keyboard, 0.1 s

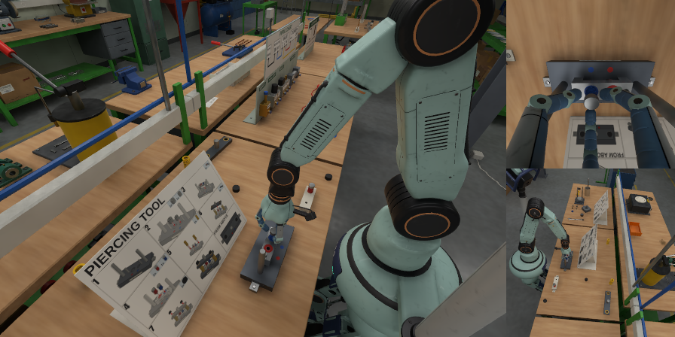R 86 610 415, 0 100 -1, -80 -1 -60, 32, tips 0 -24 146, 21 12 146, -20 12 146. Base. Camera 704, 2 66 75, 100 -4 0

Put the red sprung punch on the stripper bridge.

> r8 x1
